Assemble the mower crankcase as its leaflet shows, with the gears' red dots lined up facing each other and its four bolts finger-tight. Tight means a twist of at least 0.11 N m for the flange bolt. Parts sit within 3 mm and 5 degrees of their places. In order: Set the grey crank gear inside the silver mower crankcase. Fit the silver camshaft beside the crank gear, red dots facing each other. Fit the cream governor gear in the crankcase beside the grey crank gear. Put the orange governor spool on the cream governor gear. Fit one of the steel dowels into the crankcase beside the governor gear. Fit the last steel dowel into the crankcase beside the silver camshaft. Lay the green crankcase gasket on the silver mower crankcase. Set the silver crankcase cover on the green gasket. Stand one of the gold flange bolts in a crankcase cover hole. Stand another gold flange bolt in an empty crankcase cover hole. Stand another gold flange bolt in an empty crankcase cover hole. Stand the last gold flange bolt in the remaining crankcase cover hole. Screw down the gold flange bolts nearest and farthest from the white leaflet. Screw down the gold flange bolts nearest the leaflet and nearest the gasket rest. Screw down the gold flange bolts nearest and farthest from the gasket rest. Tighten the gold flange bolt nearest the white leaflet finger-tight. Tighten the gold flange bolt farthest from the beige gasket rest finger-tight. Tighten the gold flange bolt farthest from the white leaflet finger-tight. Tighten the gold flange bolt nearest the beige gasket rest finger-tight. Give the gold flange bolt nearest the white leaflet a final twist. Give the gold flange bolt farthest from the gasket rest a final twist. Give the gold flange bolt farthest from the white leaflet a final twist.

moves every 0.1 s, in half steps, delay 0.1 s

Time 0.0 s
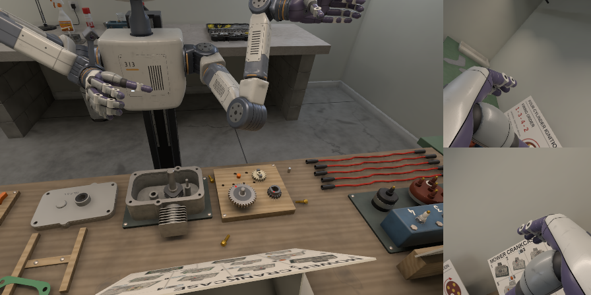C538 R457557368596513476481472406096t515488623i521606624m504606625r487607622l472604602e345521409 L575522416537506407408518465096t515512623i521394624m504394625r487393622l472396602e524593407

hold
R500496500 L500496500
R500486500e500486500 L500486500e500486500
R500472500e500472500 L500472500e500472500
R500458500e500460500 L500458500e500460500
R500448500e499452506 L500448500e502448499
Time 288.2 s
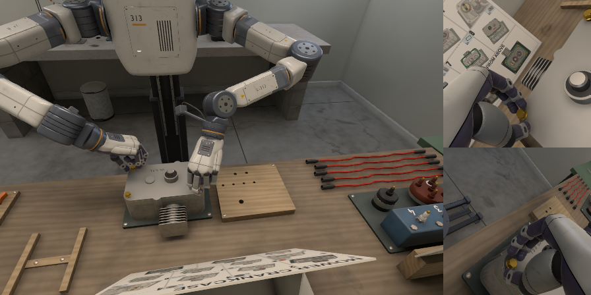C538 R440620376504600504574494567017t515531625i524563625m507563625r490540566l479539559e352554391 L491620359499600496513505599017t515469624i523438625m507437625r490459566l478461559e564562432

R502502499500398500500 L495500496499396498500
R503500498498398501500 L496500498500396497500e422528437
R503500498500418503500 L498502501500418497500
R500502497500456503500 L498502501500458497500e462502470
R497506500 L498506501502486499500
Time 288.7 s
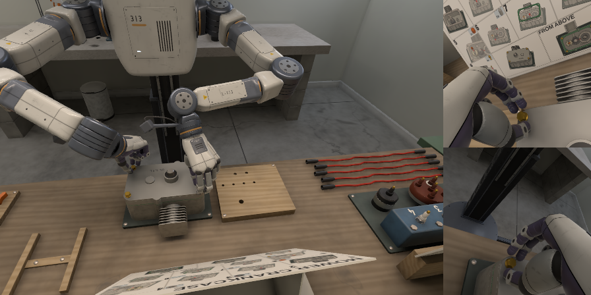C538 R440620376501600506510494599017t516531625i524563625m507563625r490540567l479539559e372555384 L490620358502600495444505583017t515469624i523438625m507437625r490459566l478461560e549569420

R498508501 L500506500502498499500
R500510500498500501500 L498510501
hold
hold
hold
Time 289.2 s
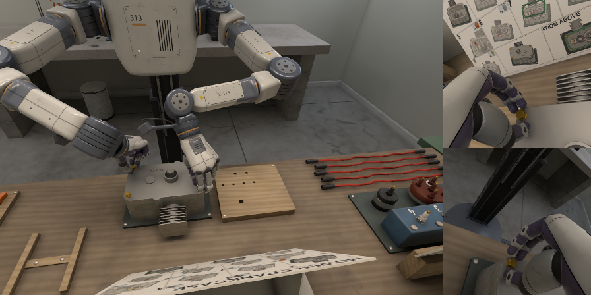C538 R440620376501600505510495599017t515531624i524563625m507563625r490540567l479539559e372555384 L490620359503600496443505582017t515469624i523438625m507437625r490459566l478461560e549569420

hold
Rt500506500i500496500m500495500 Lt500496500i500503500m500505500
R500510500502502499500 L502508499500502500500
Ri500496500m500495500 L503508498500504500500t500496500i500503500
R499510498501504502500t500502500i499500500m500499500 Lt500499499i501500500m499501499
R497510500501504502500t500506498i499497499m499498499r500500498l500501499 L500508497500504497500t501495499i500502500m499503499r500500499l501500499
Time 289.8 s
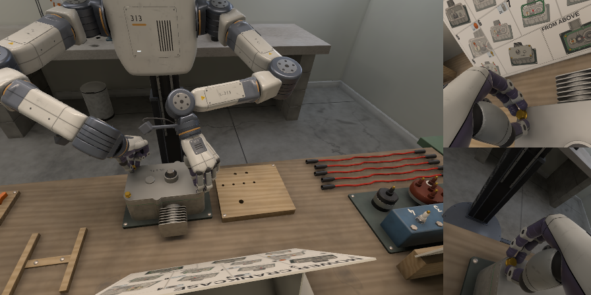C538 R440620376501600505511495599008t515536624i524559625m507558625r490540567l479539559e372555384 L490620359502600496445505583010t515466624i524440625m506441625r490459566l478461560e549569420

R497508500503506500500t501510497i499495499m499496498r500500497l501500497 L500508497500504497500t501491497i499504499m500504498r500500497l501500497
R498508501502508499500l501501497 L500506497500508500500
R500508500500510500500r500500497 L500506497500510500500m500503499r500500497
R501508502500516500500m500497499r500500497l501501498e483496504 L502504499500518500500t500496499r500500497l501499498
R500508503501530502500l500500498 L503506498500530500500l501499498
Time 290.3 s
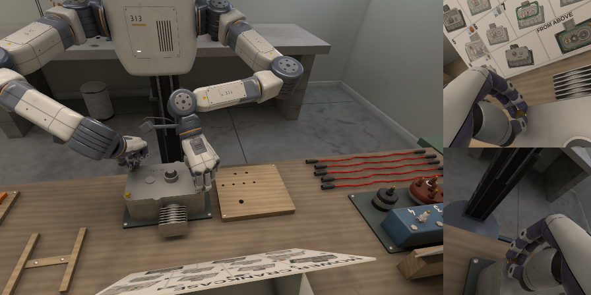C538 R440620376501600504519495598000t516540623i524555625m505555624r490540562l479540556e370555385 L490621359503600496452505587001t516460622i523443624m506445624r490460562l479461556e551568421

R500508503503556500500r500500497l500500498 L503506498500556500500r500500497l501499498
R500508503502582499500t500506498i499498499r500500497l500500498e419504527 L505506497500582500500r499500497l500500498e560470544
R498508504502598499500l501501498e408500535 L503506498500598500500l500500498
R499508506500600500500r500501497l501501498e408492540 L503506498500598500500r500499498l500500498
R501506504502594499500l500501498e420490539 L503506498501594502500r500499498l500499498
